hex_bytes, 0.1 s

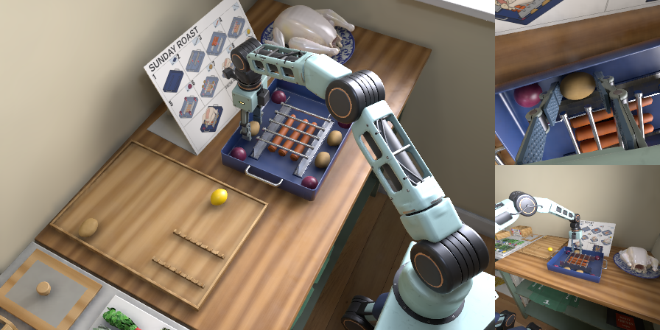R 10 1101 1037, 4 100 8, 47 -9 88, 54. Base. Camera 1148, 0 78 63, 100 0 0

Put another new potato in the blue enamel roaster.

8007FC83D800800800A4B800800800
